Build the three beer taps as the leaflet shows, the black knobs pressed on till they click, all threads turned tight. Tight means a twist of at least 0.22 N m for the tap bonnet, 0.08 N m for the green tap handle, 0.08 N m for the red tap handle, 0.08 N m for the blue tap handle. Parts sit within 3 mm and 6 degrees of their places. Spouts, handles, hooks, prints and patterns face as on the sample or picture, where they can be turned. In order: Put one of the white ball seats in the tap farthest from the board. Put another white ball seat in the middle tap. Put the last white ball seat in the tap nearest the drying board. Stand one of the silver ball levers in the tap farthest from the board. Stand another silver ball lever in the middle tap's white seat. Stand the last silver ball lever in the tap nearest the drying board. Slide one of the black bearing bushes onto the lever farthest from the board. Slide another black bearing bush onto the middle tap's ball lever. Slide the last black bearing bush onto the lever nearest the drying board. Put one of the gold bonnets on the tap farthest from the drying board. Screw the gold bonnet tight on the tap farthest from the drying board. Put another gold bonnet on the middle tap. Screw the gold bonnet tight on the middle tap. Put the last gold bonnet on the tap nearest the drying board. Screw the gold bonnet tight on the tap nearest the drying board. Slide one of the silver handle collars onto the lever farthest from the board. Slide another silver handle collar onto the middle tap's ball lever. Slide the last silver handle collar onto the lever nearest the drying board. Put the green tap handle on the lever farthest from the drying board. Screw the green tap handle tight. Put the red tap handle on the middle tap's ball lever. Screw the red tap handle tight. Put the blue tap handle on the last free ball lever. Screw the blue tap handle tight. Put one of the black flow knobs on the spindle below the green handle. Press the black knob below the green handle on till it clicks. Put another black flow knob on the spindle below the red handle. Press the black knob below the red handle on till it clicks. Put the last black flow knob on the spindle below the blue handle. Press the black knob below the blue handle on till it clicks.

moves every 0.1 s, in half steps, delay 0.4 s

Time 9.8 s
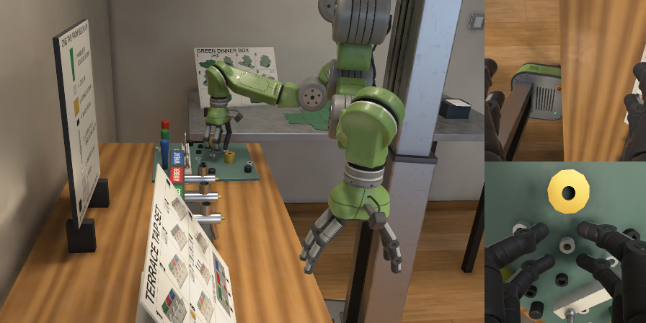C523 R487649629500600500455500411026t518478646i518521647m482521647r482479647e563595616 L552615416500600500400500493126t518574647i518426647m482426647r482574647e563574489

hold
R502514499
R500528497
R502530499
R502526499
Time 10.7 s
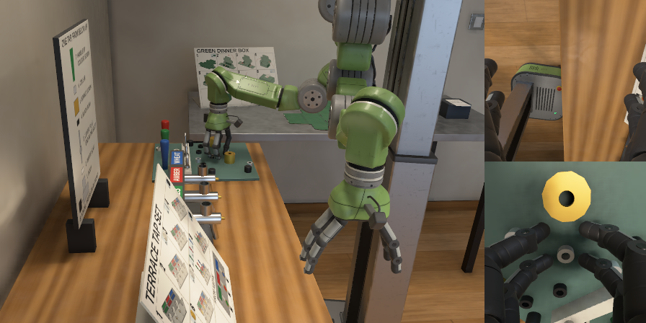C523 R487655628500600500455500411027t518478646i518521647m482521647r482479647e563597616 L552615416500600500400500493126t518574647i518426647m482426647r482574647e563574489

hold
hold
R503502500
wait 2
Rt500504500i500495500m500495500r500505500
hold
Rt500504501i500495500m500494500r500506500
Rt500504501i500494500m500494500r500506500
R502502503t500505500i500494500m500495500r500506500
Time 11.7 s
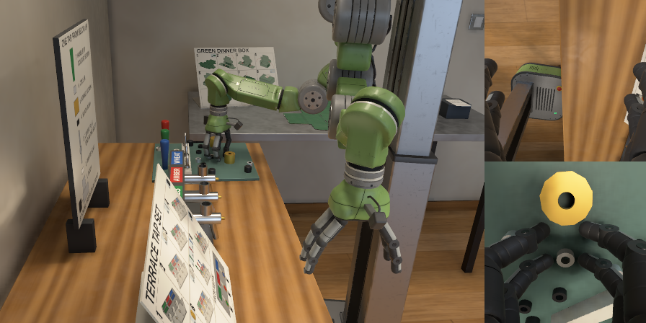C523 R487655628500600500455500411026t518479646i518521647m482521647r482479647e563597616 L552615416500600500400500493126t518574647i518426647m482426647r482574647e563575489

Rt500506500i500494500m500499500r500501500
Rt500506499i500493499
Rt500505500i500494499m500499499r500500499
Rt500505500i500494500
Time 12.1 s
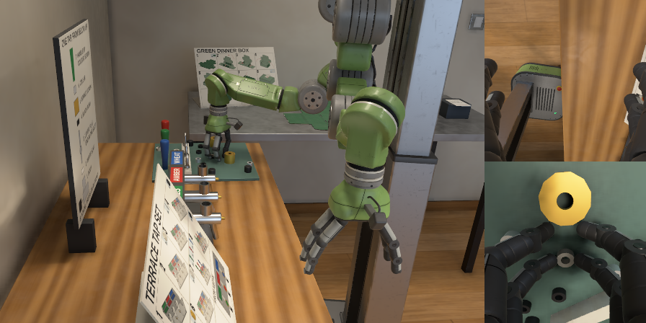C523 R487655628500600500455500411016t518485647i518517647m482516647r482484647e563597616 L552615416500600500400500493126t518574647i518426647m482426647r482574647e563575489

Rt500505500i500495500
Rt500505500i500495500
Rt500502499i500496499m500495499r500504499
Rt500505497i500490495m500489496r500511496
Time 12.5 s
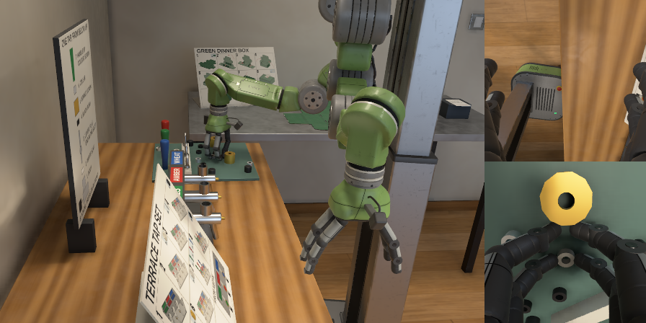C523 R487655628499600500455500411002t518491647i518510647m482517647r482484647e563597616 L552615416500600500400500493126t518574647i518426647m482426647r482574647e563575489

Rt500509495i500485492m500483493r500517493
Rt500510495i500484492m500483493r500518493
R501498502t500509495r500517493
R501488502
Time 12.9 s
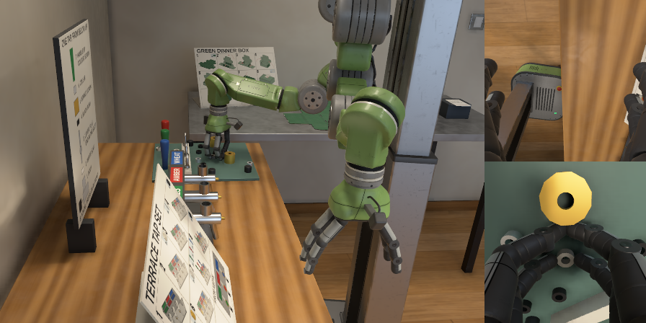C523 R487655628500600500455500411000t518494647i518508647m482516647r482484647e563597616 L552615416500600500400500493126t518574647i518426647m482426647r482574647e563575489

R501474502t500506497i500490495m500487495r500512495
R501468502t500500499i500498499m500495499r500504499
R501470502
R501476502i500499499
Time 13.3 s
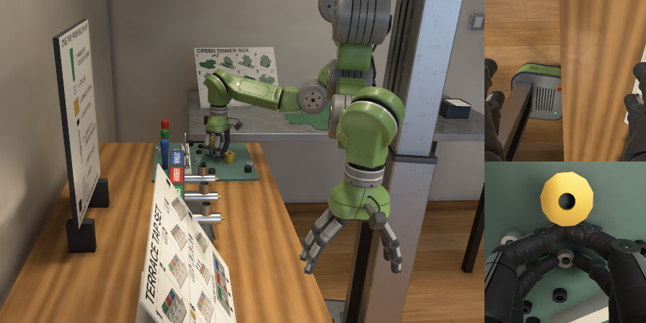C523 R487655628500600500455500411000t518495646i518506646m482515646r482485646e563597616 L552615416500600500400500493126t518574647i518426647m482426647r482574647e563575489

Rt500501499i500498499r500505498
hold
Rm500495498
hold
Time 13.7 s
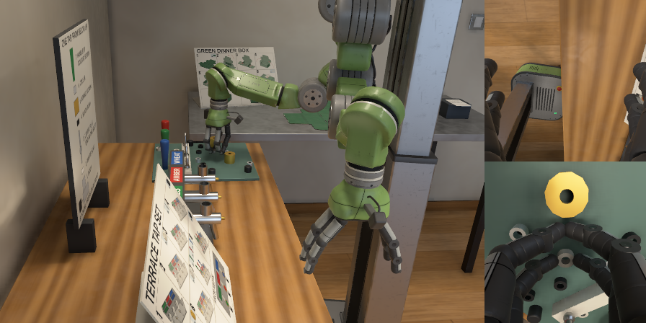C523 R487649628500600500455500411000t518493645i518507646m482515647r482485647e563595616 L552615416500600500400500493126t518574647i518426647m482426647r482574647e563574489

Rt500502500
hold
R502492499i500497499
R502480493
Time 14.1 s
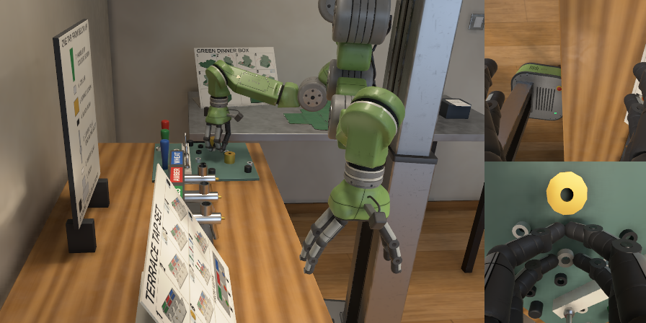C523 R487648628500600500455500411000t518493645i518507646m482515647r482485646e563595616 L552615416500600500400500493126t518574647i518426647m482426647r482574647e563574489

R508468471t500502499
R516460439
R522462409499500498500
R524466389
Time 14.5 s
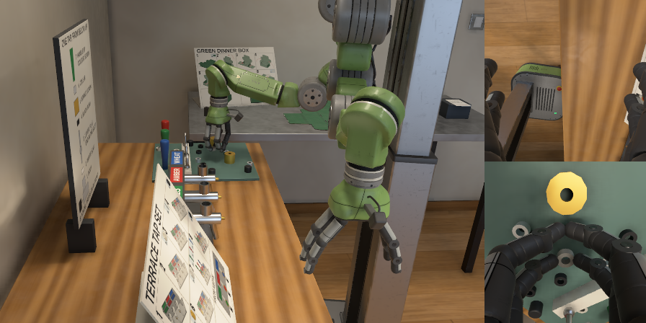C523 R487647628500600500455500411000t518493646i518507646m482516647r482485646e563594616 L552615416500600500400500493126t518574647i518426647m482426647r482574647e563574489

R525472381
R527478376
R525478376
R519480375
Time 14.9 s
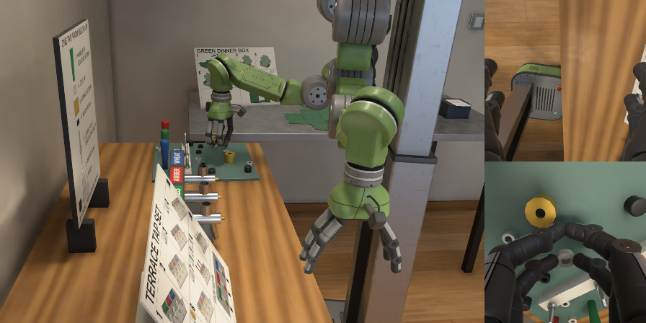C523 R491638609500600500455500411000t518494646i518507646m482516647r482485646e566592613 L552615416500600500400500493126t518574647i518426647m482426647r482574647e563575489

R513480375
R509480373
R504480372
R501480372
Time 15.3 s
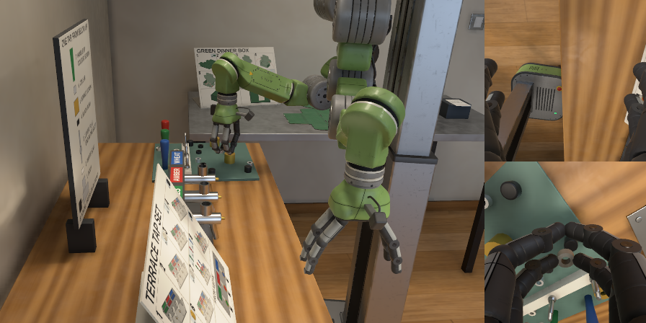C523 R495634585500600501455500411000t518494646i518507646m482516647r482485646e564592610 L552615416500600500400500493126t518574647i518426647m482426647r482574647e563575489

R496478373
R494478373
R492478374
R489478373
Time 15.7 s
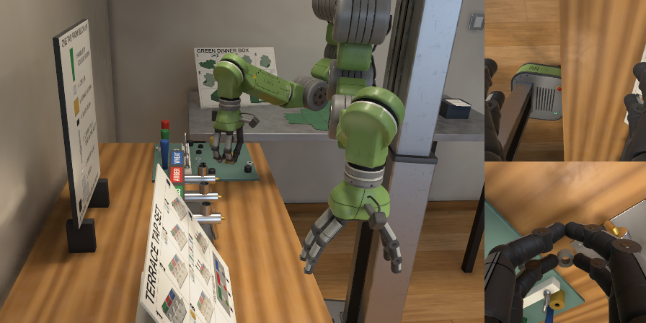C523 R497630553500600501455501411000t518494646i518507646m482516647r482485646e554590599 L552615416500600500400500493126t518574647i518426647m482426647r482574647e563575489

R486478373
R486478373
R485480382
R485480394
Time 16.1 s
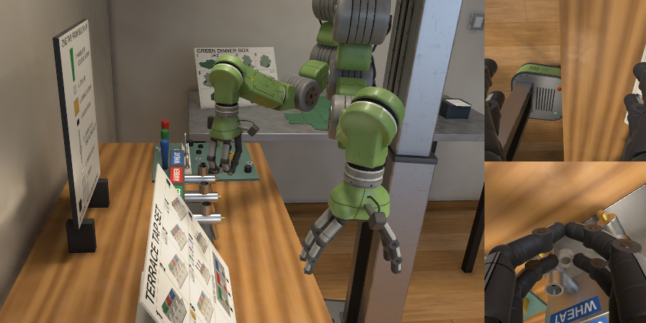C523 R495626528501600501455501411000t518494646i518507646m482516647r482485646e543585580 L552615416500600500400500493126t518574647i518426647m482426647r482574647e563575490

R488482420
R493488449
R499494476
R499496493
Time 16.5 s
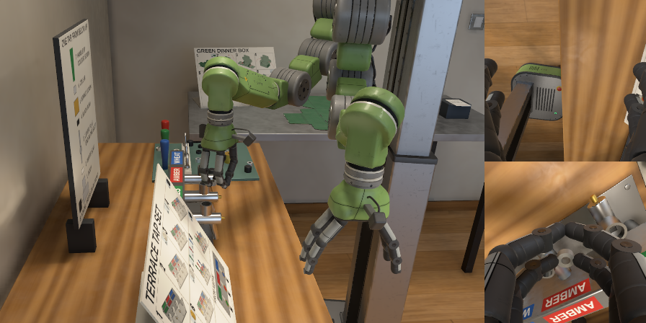C523 R492622502501600501455501411000t518494646i518507646m482516647r482485646e535572560 L552615416500600500400500493126t518574647i518426647m482426647r482574647e563575490

L502498503
hold
hold
hold
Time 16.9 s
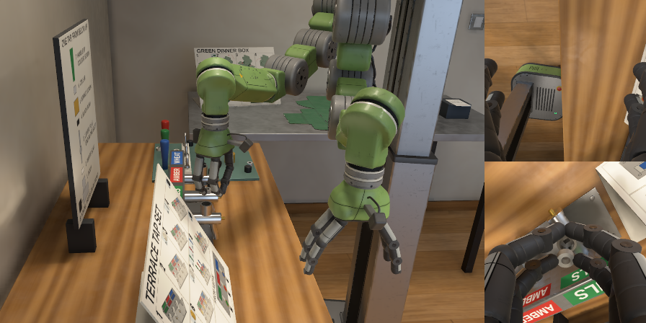C523 R490620491500600500455500411000t518494646i518507646m482516647r482485646e533567555 L552615416500600500400500493126t518574647i518426647m482426647r482574647e563574490

hold
R502496503
hold
hold
R502500503
